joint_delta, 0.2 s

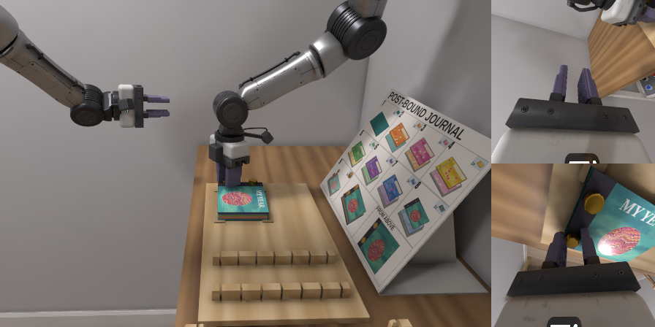R joints 31 3 -111 73 32 -62 -24, 203 53 48, 0 0 -100, -84 -54 -1, 27. L joints -1 49 -54 84 -14 51 128, 282 211 205, 26 -96 -6, -9 4 -99, 21. Torso joints 747. Base. Camera -688 86 452, 92 -8 -38, -7 -100 3

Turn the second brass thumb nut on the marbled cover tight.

R550473414495553537280500 L500499500498500501500500 T501 B500500500
